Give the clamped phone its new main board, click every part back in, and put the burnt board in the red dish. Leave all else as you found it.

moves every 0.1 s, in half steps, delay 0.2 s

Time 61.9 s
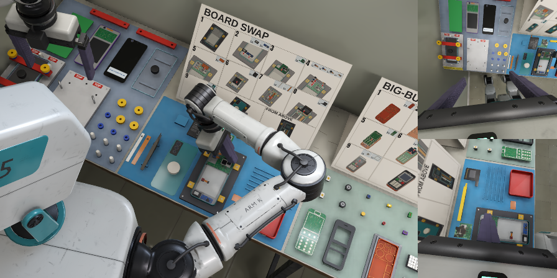C565 R532789368538591482457500410000e555709326 L425721391500600500598500481128e356666365

R503512501
R500512500
R500510500
R500508500
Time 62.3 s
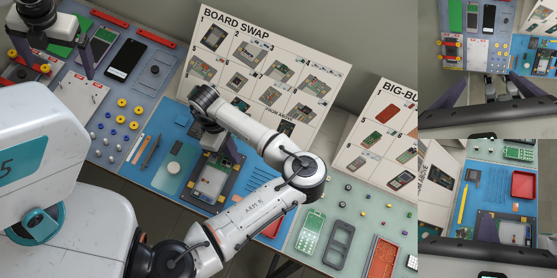C565 R533791368538591482457500410000e555710326 L425721391500600500598500481128e356666365

R500506500
hold
hold
hold
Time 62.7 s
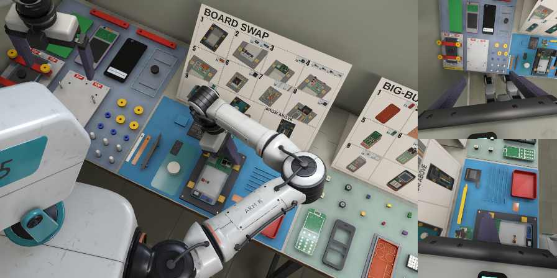C565 R533792368539591482457501410000e555710326 L425721391500600500598500481128e356666365

hold
R500498500
R497490499
R487486501
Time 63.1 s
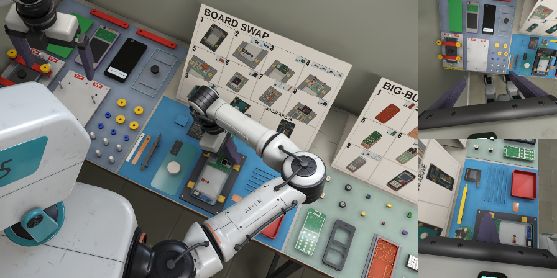C565 R533791368538591482457500410000e555710326 L425721391500600500598500481128e356666365

R475486500
R471490502
R471498502e484494521
R473504501
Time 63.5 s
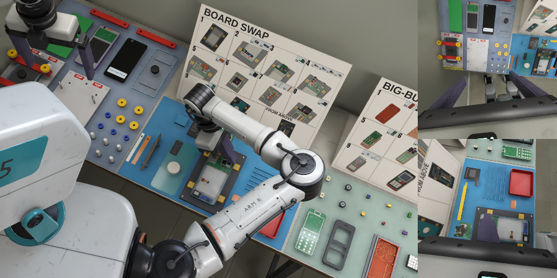C565 R528789368538591482457501409000e554709328 L425721391500600500598500481128e356666365

R478506501
R487504501
hold
R500506500
